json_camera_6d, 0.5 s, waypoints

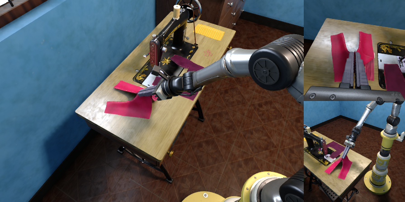R -39 -32 794, -67 11 73, 44 -73 52, 3. Camera 1464, -1 -58 -81
{"arm": {"position": [-0.039, -0.032, 0.794], "rotation": [-0.590, -0.675, -0.444, 0.444, -0.730, 0.519], "gripper": 0.003}}

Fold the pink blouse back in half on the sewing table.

{"arm": {"position": [-0.034, -0.068, 0.735], "rotation": [-0.698, -0.636, -0.329, 0.423, -0.738, 0.526], "gripper": 0.005}}
